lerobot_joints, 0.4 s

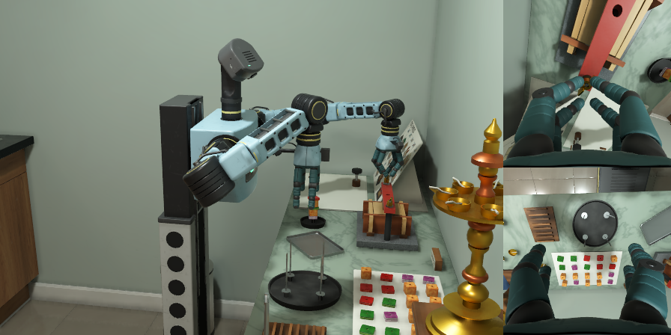R joints 134 84 -99 125 -64 115 137, 320 -328 294, 0 0 -100, 0 100 0, 112, tips 19 -66 131, 19 66 131, -19 66 131, -19 -66 131. L joints 93 47 -83 80 -89 100 -124, 543 274 186, -1 0 -100, -92 -38 1, 7, tips 19 11 130, 19 -12 131, -19 -12 130, -19 12 131. Torso joints 650. Base. Camera 441 -1689 776, -18 94 -29, 98 19 0
{"right_j1.pos": 134.1, "right_j2.pos": 84.1, "right_j3.pos": -98.7, "right_j4.pos": 125.2, "right_j5.pos": -64.4, "right_j6.pos": 115.3, "right_j7.pos": 136.6, "right_grip.pos": 100, "right_thumb_x.pos": 18.6, "right_thumb_y.pos": -65.9, "right_thumb_z.pos": 131.1, "right_index_x.pos": 18.6, "right_index_y.pos": 65.7, "right_index_z.pos": 131.2, "right_middle_x.pos": -18.6, "right_middle_y.pos": 65.7, "right_middle_z.pos": 131.2, "right_ring_x.pos": -18.6, "right_ring_y.pos": -65.7, "right_ring_z.pos": 131.2, "left_j1.pos": 93.5, "left_j2.pos": 47.0, "left_j3.pos": -82.9, "left_j4.pos": 80.5, "left_j5.pos": -89.1, "left_j6.pos": 100.1, "left_j7.pos": -123.7, "left_grip.pos": 7, "left_thumb_x.pos": 18.8, "left_thumb_y.pos": 11.4, "left_thumb_z.pos": 130.1, "left_index_x.pos": 18.6, "left_index_y.pos": -12.0, "left_index_z.pos": 130.8, "left_middle_x.pos": -18.6, "left_middle_y.pos": -11.5, "left_middle_z.pos": 130.4, "left_ring_x.pos": -18.6, "left_ring_y.pos": 12.0, "left_ring_z.pos": 130.7, "t1.pos": 650.2, "forward.pos": 0.0, "left.pos": 0.0, "turn_left.pos": 0.0}

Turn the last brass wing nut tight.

{"right_j1.pos": 134.0, "right_j2.pos": 84.2, "right_j3.pos": -98.7, "right_j4.pos": 125.3, "right_j5.pos": -64.5, "right_j6.pos": 115.3, "right_j7.pos": 136.6, "right_grip.pos": 100, "right_thumb_x.pos": 18.6, "right_thumb_y.pos": -65.8, "right_thumb_z.pos": 131.2, "right_index_x.pos": 18.6, "right_index_y.pos": 65.7, "right_index_z.pos": 131.2, "right_middle_x.pos": -18.6, "right_middle_y.pos": 65.7, "right_middle_z.pos": 131.2, "right_ring_x.pos": -18.6, "right_ring_y.pos": -65.7, "right_ring_z.pos": 131.2, "left_j1.pos": 94.8, "left_j2.pos": 47.0, "left_j3.pos": -84.8, "left_j4.pos": 80.6, "left_j5.pos": -88.2, "left_j6.pos": 99.3, "left_j7.pos": -64.7, "left_grip.pos": 8, "left_thumb_x.pos": 18.8, "left_thumb_y.pos": 12.1, "left_thumb_z.pos": 130.6, "left_index_x.pos": 18.6, "left_index_y.pos": -12.0, "left_index_z.pos": 130.8, "left_middle_x.pos": -18.6, "left_middle_y.pos": -12.0, "left_middle_z.pos": 131.4, "left_ring_x.pos": -18.6, "left_ring_y.pos": 11.9, "left_ring_z.pos": 130.7, "t1.pos": 650.7, "forward.pos": 0.0, "left.pos": 0.0, "turn_left.pos": 0.0}
